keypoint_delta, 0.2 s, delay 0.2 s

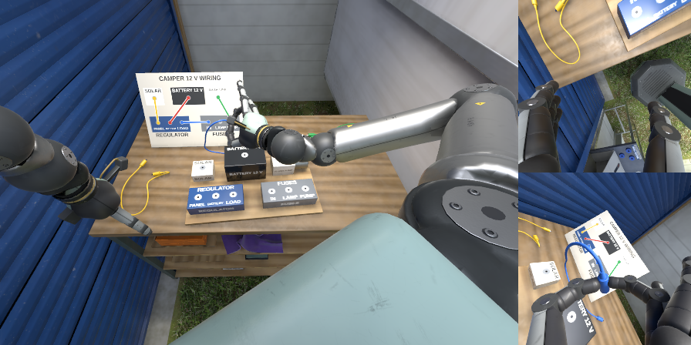R -83 398 493, -63 28 72, 37 -71 60, 8, tips 0 -15 128, 23 104 128, 0 11 130, -23 80 145. L -331 461 224, -9 99 14, 89 15 -44, 126, tips 0 76 145, 23 -74 147, 0 -74 147, -23 -74 147. Base. Head -31 52. Camera 682, 0 79 61, 100 0 0

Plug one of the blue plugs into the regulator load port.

R495567442494501492497528487t500512493i500500500m500479486r500501500 L500500500 B500500500 E499500
